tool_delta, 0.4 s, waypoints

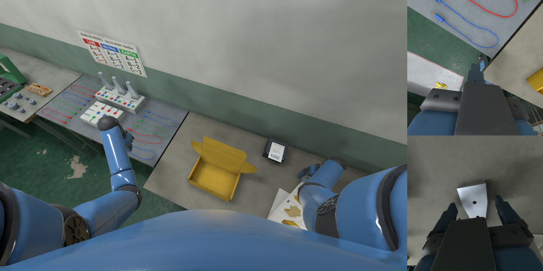R 608 914 260, 0 100 0, 94 0 -33, 90. L -398 764 380, -1 100 0, 100 1 -4, 0. Base. Camera 944, 0 86 52, 100 0 0

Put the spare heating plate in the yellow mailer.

R500499514500501500468 L500500500 B500500500
